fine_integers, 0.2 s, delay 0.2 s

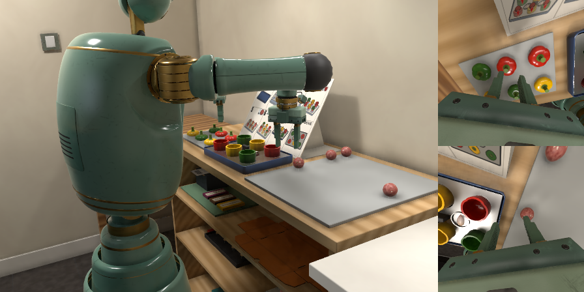R 495 -175 883, 0 0 -100, 40 -92 0, 52. L 560 293 890, -1 1 -100, -62 -78 0, 31. Base. Camera -380 -1092 1244, 53 80 -27, 82 -57 -6
49488,-17462,88335,-30717,-6407,51,5170,56002,29294,88969,-29632,10353,134,3101,0,0,0

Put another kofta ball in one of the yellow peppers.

50561,-21470,86958,-30771,-6409,74,5170,56000,29299,88961,-29629,10352,143,3102,3,9,0
